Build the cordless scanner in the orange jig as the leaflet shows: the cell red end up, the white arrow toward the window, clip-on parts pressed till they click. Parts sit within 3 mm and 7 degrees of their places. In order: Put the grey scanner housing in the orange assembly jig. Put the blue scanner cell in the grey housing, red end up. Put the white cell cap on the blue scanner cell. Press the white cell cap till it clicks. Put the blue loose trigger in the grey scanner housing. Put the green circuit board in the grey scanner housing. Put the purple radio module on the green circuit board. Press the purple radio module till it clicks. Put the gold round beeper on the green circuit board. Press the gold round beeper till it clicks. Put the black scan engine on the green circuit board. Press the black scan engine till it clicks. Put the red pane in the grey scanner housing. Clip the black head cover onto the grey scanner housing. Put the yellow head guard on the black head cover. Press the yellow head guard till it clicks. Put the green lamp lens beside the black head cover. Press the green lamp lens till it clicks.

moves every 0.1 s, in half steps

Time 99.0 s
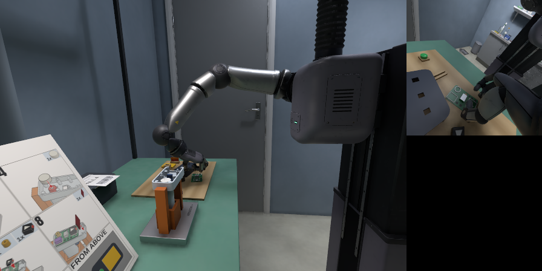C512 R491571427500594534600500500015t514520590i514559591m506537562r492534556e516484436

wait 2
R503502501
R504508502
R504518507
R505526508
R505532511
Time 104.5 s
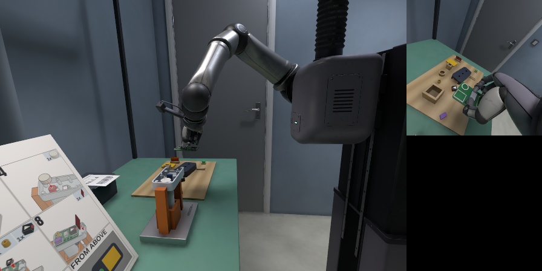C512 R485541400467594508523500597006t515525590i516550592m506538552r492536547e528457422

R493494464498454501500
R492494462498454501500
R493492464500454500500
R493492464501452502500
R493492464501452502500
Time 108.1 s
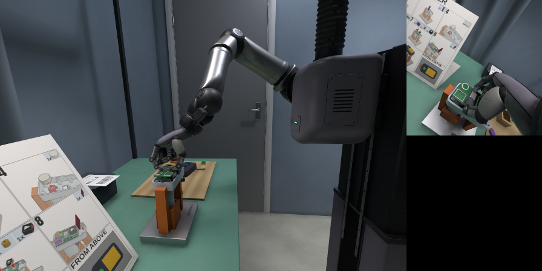C512 R476544363493594465402500519006t515526591i516550592m506538552r492536547e527458429

R499504498506496498500
R501506497
R501510497
R502510499
hold
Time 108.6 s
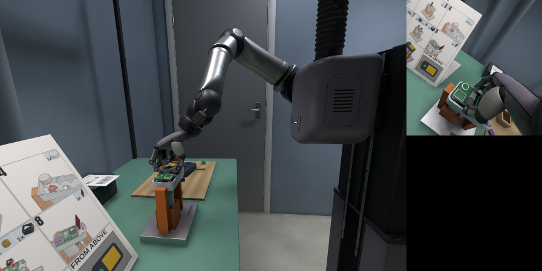C512 R476546362494594468402500518006t515526591i516550592m506538552r492536547e526459427

hold
hold
Rt501504498i500496498
Rt500502499i500498499
Rt500499500i500501500
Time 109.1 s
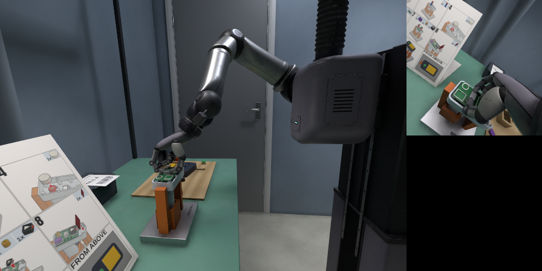C512 R476546362494594468402500518006t515525591i515550592m506538552r492536547e526459427

Rt500498500i501502500
Rt500497500i500503500
Rt500497500i500503500
Rt499499500i499503500m500500502r500499501
Rt500501500i500503500
Rr500500501
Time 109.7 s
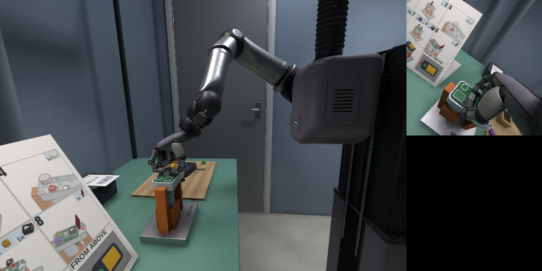C512 R476546362494594468402500518011t515523591i515555592m506538554r492535548e526459427

R502496499t500501500i500502500
R502492499i499500500
R502478499m500499501r500500501
R502464499m500499504r500499504
R502456499m500500505r500498505
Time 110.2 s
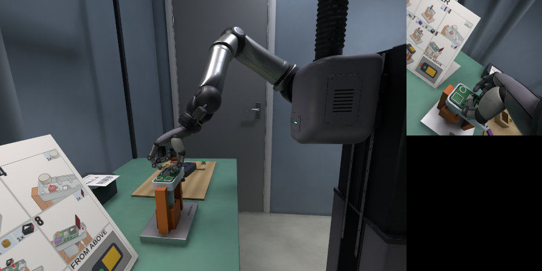C512 R476542362494594468402500518010t515523591i515555592m506537557r492535550e527457428

R502456499m500500505r500499505
R502468499m500499504r500500504
hold
hold
hold
Rm500500501
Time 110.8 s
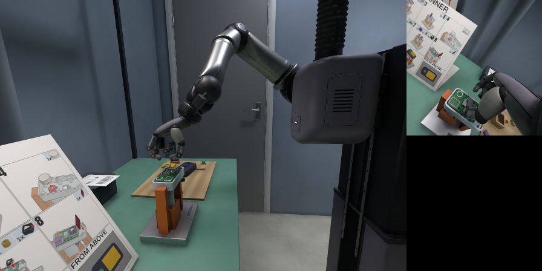C512 R476537362494594468402500518010t515523591i514555592m506536562r492534555e530454429

Rt500499502i500502503
Rt500493509i498510510
Rt500480514i498522513
Rt501473511i499525509
Rt499476504i500520502
Rt498486499i501511498
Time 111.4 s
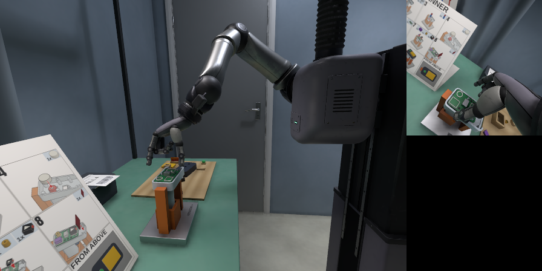C512 R476537362494594468402500518051t515496605i512584605m506536562r492534555e530454429

Rt497493498
hold
Rt499498499i500503499
Rt500501500i500498500
R500492504498502501500t500509501i499490500
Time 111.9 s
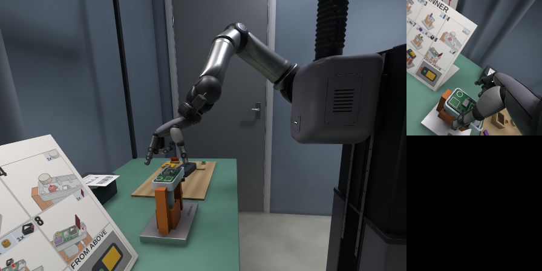C512 R476537362494594468402500518058t513490603i513585605m506536562r492534555e530454429

R502484511498504501500t500516501i499488500
R509484532494512502500t500515501
R515492557491522504500t500512500i500491499
R522504581486534504500t500513500i500488500
R524510596484540505500t500512500i500487500
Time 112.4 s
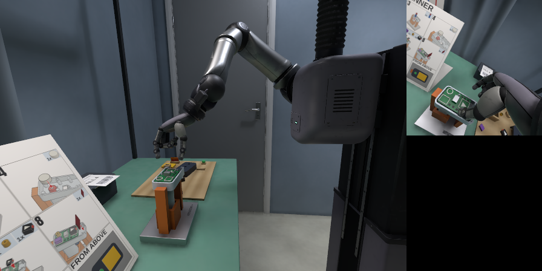C512 R478535371488593464404499529028t513510605i512567605m506536562r492534555e532452435

R526518602483542506500t500510500i500495500
R526524602484542508500t500502500i500495500
R525538601484542508500t500502500
R521554598485542510500t500502499i501496499e491544563
R515578586487538509500t500501500i500499500e472564552
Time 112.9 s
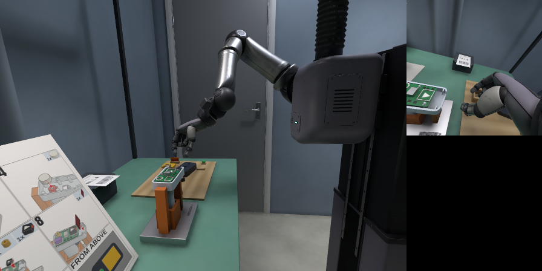C512 R482541393471586459418500557015t513519605i513558605m506536562r492534555e534455450

R510600570489534509500t500502500i500498500
R502612544493524507500t500506499i500494499m500500498r500500499
R497614521494516506500t500501500i500500501m500500499r500499500
R493594504i500502500m499500500
R496568498r500500501
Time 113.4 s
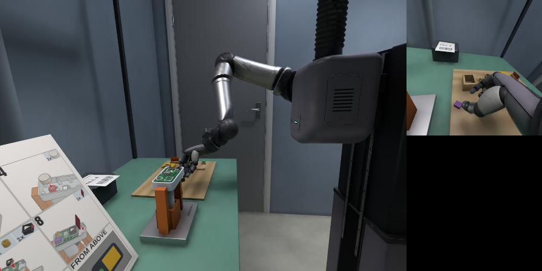C512 R482564403460582459429500570012t513522604i513557605m505536561r492534555e524473452

R498536497i500501500
R501516497
hold
hold
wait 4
R498502497
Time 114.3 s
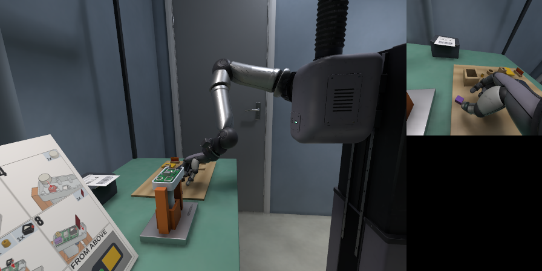C512 R482569402459582459429500571013t513521604i513558605m505536562r492534556e522478451

R497506495
R492514491
R488522489
R486528485
R485528484500498500500
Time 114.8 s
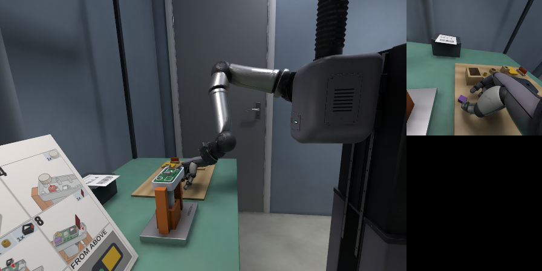C512 R480572401459582459429500571013t513521604i513558605m505536562r492534556e520481449

R489522486
R492516491
R497508495
hold
hold
Rt500504500i500496500
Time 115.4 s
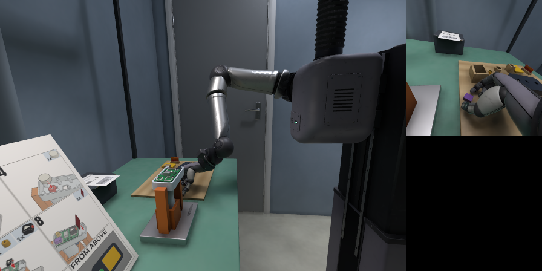C512 R478576399460582459429500570013t513521604i513558605m505536562r492534556e519484447

Rt500505500i500495500
Rt500505500i500495500
Rt499504500i500494500
Rt499504500i500494500
Rt500504500i501494500
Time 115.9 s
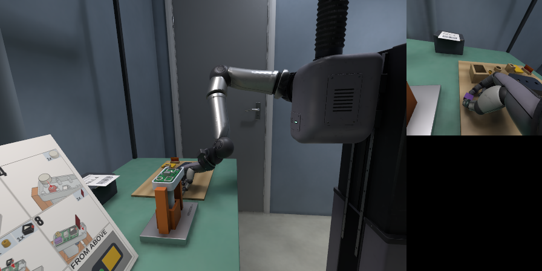C512 R478576399460582459429500570004t513526605i513551606m505536562r492534556e519484447

Rt500501500
Rt500505498i501495498r500500499
Rt500509497i501491496m501500498r500500497
Rt500507498i501494498m501500497
Rt500505499i500496499
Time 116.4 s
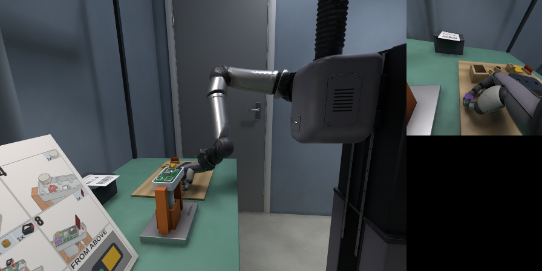C512 R478576399460582459429500570002t513527604i513549605m505536560r492534553e519484447

Rm500500497r500500498
Rr500500498
Ri501495498m500500498
hold
Rm500501499r500501499
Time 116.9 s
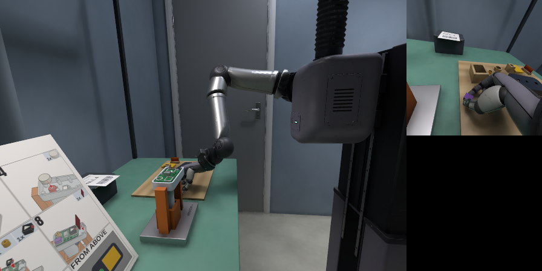C512 R478576399460582459429500570003t513527605i513549605m506536557r492534551e519484447

hold
R501494497
R501486497
R501462497
R501438497
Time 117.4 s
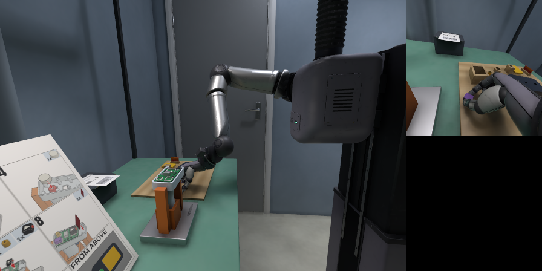C512 R478574399460582459429500570003t513527605i513549605m506537557r492535550e519482447

R502408492500496500500
R501388483503492501500e539416515
R500378464503486501500
R500382448503480501500
R499394429501472502500
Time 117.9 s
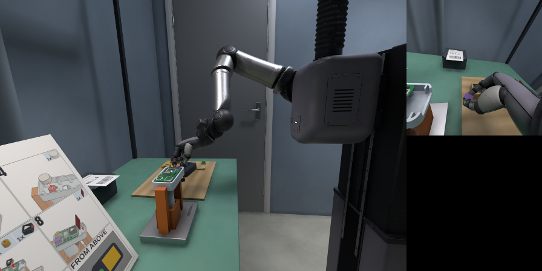C512 R478551394463582457424499565003t513527605i513549605m506537557r492535550e527465449

R500408412501466502500
R500426400501460502500
R499442391501458502500t501506498
R498460390502456503500t501507498i501494498m500500499r500500499
R499474388502456503500t501508498i501493498m500500498
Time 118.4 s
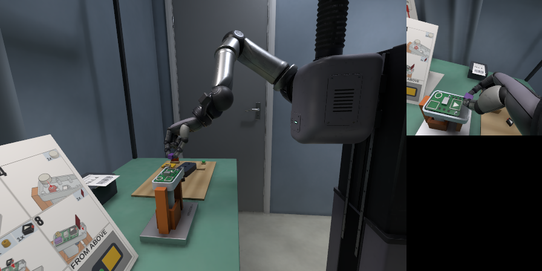C512 R478536373475582449409497541003t513528604i513549605m506537556r492535550e531456442

R501502402501460502500t501509497i501491497r500501498
R501528421501468502500t501510497i501490497m500500498
R500542452498480501500t502511496i502489496m500500498r500501498
R499540477498490501500
R500524493t501507498i501493498
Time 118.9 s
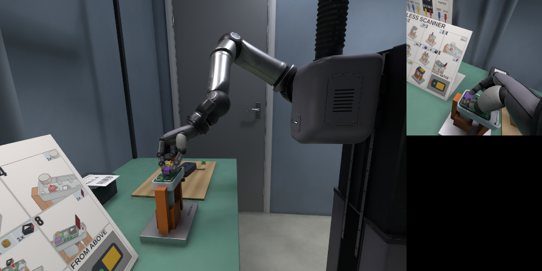C512 R478540358485582445402496521002t514528604i513549605m506537553r492536547e526460434

Rt500504499i500496499
R502502499m500500502r500499501
Rr500499502
hold
hold
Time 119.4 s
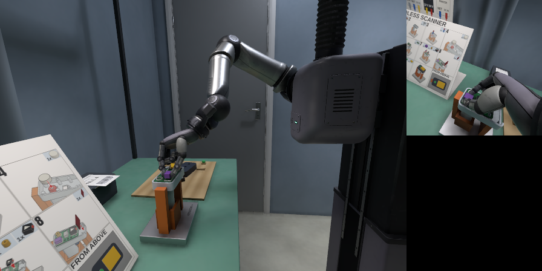C512 R478542358485582445402496520003t513528604i513550606m506537555r492535549e525462434

hold
hold
R502498499
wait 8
R502500499500498500500
R502502499497496499500
R502502499496494500500
R500502500
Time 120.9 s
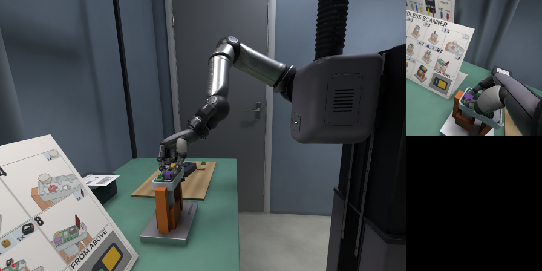C512 R479542358487581443402496518003t513528604i513550606m506537555r492535549e525462435

R500504500
R500508500
R502510499
hold
hold
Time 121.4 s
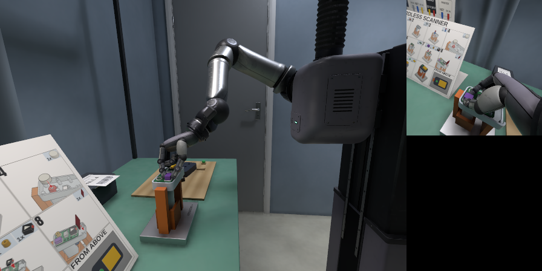C512 R478543358487581443402496518003t514528604i513550606m506537555r492535549e524464436

Rt500505499i501494498m500500501r500500501
Rt500506498i501493497
Rt500507498i502492497m500500499r500500499
Rt500509497i502491497
Rt500510497i502490497m500500498r500501498
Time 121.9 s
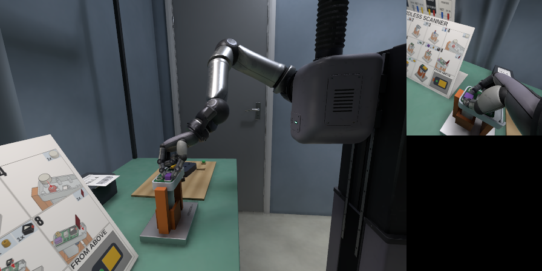C512 R478543358487581443402496518002t514528604i514549605m506537555r492535549e524464436

Rt500505499i500494499
Rt500501500i499499500m500500501r500500501
Rt500498500i499501499
Rt500497500i500502499
hold
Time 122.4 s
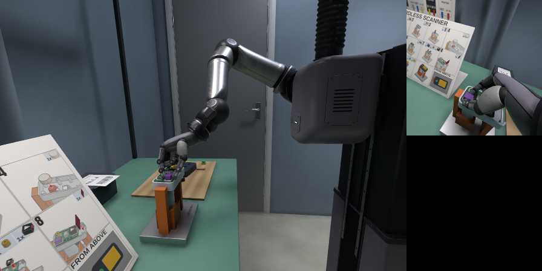C512 R478543358487581443402496518006t514526604i513551605m506537555r492536549e524464436

hold
hold
hold
R502492499
R502478499
R501468497499500498500i500502500m500500501r500499501e513480506
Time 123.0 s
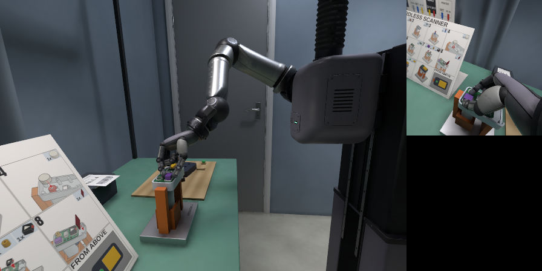C512 R478542358487581443402496518007t514525604i513551605m506537555r492535549e524463436

R499472498498500494500t499500500m500499503r500499503e512482504
R499484498m500499504r500499504
R499494498500500496500m499500504r500499504
R499498498501500497500i499501500m499500504
Rm500500502r500500502
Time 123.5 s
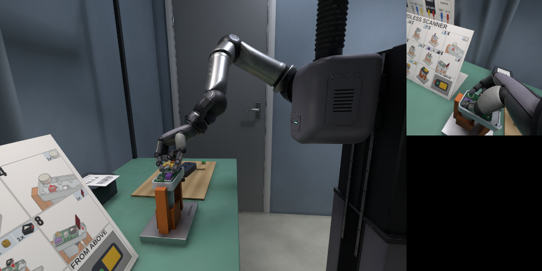C512 R478539358489581442402500518008t513525604i513554605m505537561r492534554e526461436

R502498499m500500502
hold
Rt499504500i500497500
hold
Rt500504500
Rt500504500i500497500
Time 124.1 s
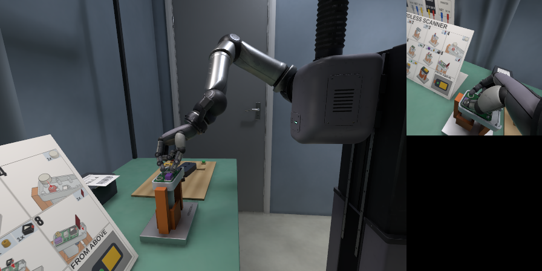C512 R478539358490581443402500518003t512528604i513552605m505537562r492534555e526460436

Rt500504500i500497500
Rt500504500i500497500
Rt500504500i500496500
Rt500504500
Rt500504500i501496500
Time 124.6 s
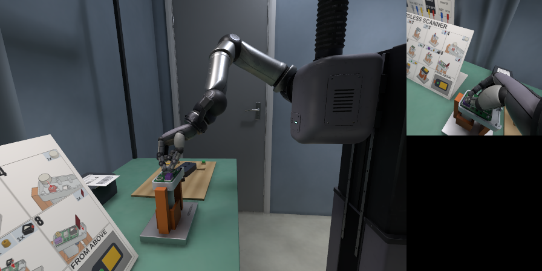C512 R478539358490581443402500518000t513535604i514547605m505537562r492534555e526460436

Ri501496500
Ri501496500
Rt501507498i501494498
R502502499t502517493i503484493m500500498r500500498
R502510499t501512496i501489496m500500497
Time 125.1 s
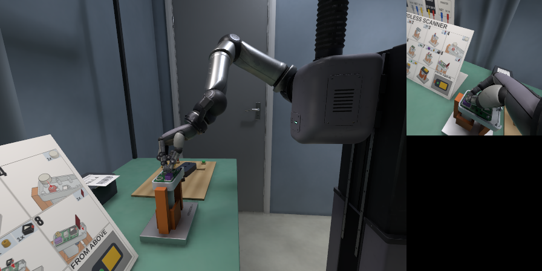C512 R478539358490581443402500518000t513536605i514544605m505537562r492534555e526460436

R502518499t501505499i501496499r500500498
R502522499t501504499i501497499m500500497r500500498
R502524499t500504498r500500498
R501530497t500512495i503488495m500500498
R498530497t500522489i504477488m500500498r500501498
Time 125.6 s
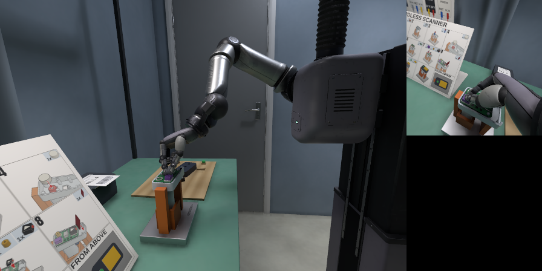C512 R479541358489581442402499518000t516537604i515545606m505537558r492534551e525463437

R497528495t500526486i504472484m500500498r500500498
Rt499526486m500500498r500500498
Rt499526486m500500498r500500498
R498520497i505472484m500500498
R501508497i505474485m500501498r500501498
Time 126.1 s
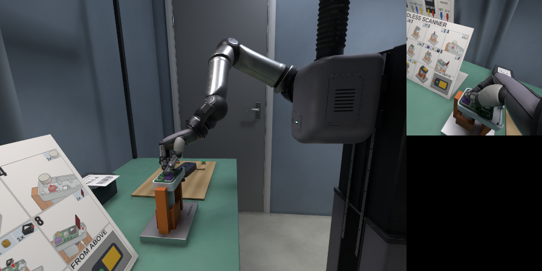C512 R478542358488580442402499518000t522541603i515540604m505537554r492535549e524464437

R504500495t495523487i505477486
Rr500501499
hold
R503500498
Rt495522488
